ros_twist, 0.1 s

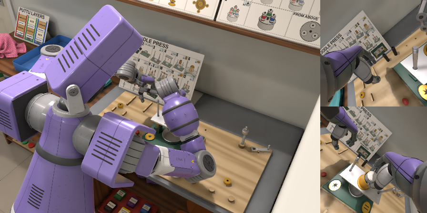R 489 -102 202, 2 0 -100, 99 14 2, 31, tips 15 23 124, 24 68 125, 6 69 125, -10 43 56. L 547 67 160, 0 0 -100, -99 14 0, 44, tips 15 -17 124, 24 -76 125, 7 -77 125, -10 -40 66. Base. Camera -414 -585 1100, 65 39 -65, 52 -85 1

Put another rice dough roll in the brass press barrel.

right_twist: {linear: {x: 0.000, y: 0.000, z: 0.000}, angular: {x: 0.00, y: 0.00, z: 0.00}}
right_gripper: {position: 0.016}
right_thumb: {thumb_x: 0.000, thumb_y: 0.000, thumb_z: 0.000}
right_index: {index_x: 0.000, index_y: 0.000, index_z: 0.000}
right_middle: {middle_x: 0.000, middle_y: 0.000, middle_z: 0.000}
right_ring: {ring_x: 0.000, ring_y: 0.000, ring_z: 0.000}
left_twist: {linear: {x: 0.000, y: 0.000, z: 0.000}, angular: {x: 0.00, y: 0.00, z: 0.00}}
left_gripper: {position: 0.044}
left_thumb: {thumb_x: 0.000, thumb_y: 0.000, thumb_z: 0.000}
left_index: {index_x: 0.000, index_y: 0.000, index_z: 0.000}
left_middle: {middle_x: 0.000, middle_y: 0.000, middle_z: 0.000}
left_ring: {ring_x: 0.000, ring_y: 0.000, ring_z: 0.000}
cmd_vel: {linear: {x: 0.000, y: 0.000}, angular: {z: 0.00}}
